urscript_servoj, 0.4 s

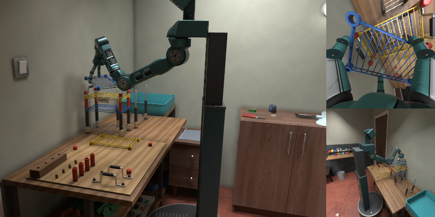R joints 12 55 97 -39 -113 -161, 560 -189 348, 2 -14 -99, -47 87 -13, 148, tips 0 -80 152, 68 39 154, -77 44 150. Torso joints 661. Base. Camera 17 1510 603, 9 -97 -24, -100 -9 2
servoj([0.2134, 0.9679, 1.6977, -0.6876, -1.9735, -2.8037])
rq_move(0)
set_thumb([0.000, -0.080, 0.152])
set_index([0.068, 0.039, 0.154])
set_middle([-0.077, 0.044, 0.150])
set_torso([0.661])
set_base([0.000, 0.000, 0.0000])

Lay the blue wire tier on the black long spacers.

servoj([0.4550, 1.0385, 1.5483, -0.5924, -1.9847, -2.7110])
rq_move(25)
set_thumb([0.000, -0.059, 0.156])
set_index([0.031, 0.018, 0.156])
set_middle([-0.033, 0.019, 0.157])
